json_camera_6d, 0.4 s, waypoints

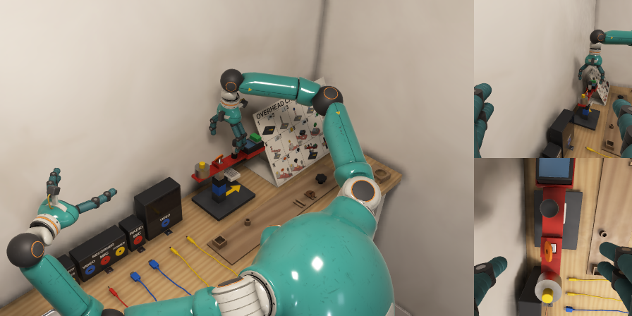R -35 -63 1705, -8 74 66, 76 48 -44, 100, tips 0 -59 145, 12 58 147, -12 57 147. L -377 65 1236, 27 -54 80, 95 27 -13, 126, tips 0 75 145, 12 -74 147, -12 -74 147. Base. Camera 1297, 2 -78 -62
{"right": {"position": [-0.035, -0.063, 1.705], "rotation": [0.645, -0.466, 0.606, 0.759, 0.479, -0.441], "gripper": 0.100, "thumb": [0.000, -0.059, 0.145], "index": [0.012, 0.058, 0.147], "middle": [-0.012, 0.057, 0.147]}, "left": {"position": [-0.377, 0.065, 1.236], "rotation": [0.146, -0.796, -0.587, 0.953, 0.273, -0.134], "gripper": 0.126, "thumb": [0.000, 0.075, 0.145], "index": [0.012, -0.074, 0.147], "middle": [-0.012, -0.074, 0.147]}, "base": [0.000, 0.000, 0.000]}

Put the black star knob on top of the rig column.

{"right": {"position": [0.058, -0.076, 1.727], "rotation": [0.516, -0.625, 0.586, 0.827, 0.542, -0.150], "gripper": 0.074, "thumb": [0.000, -0.050, 0.146], "index": [0.012, 0.040, 0.147], "middle": [-0.012, 0.039, 0.147]}, "left": {"position": [-0.376, 0.065, 1.237], "rotation": [0.146, -0.797, -0.586, 0.953, 0.273, -0.133], "gripper": 0.126, "thumb": [0.000, 0.075, 0.145], "index": [0.012, -0.074, 0.147], "middle": [-0.012, -0.074, 0.147]}, "base": [0.000, 0.000, 0.000]}
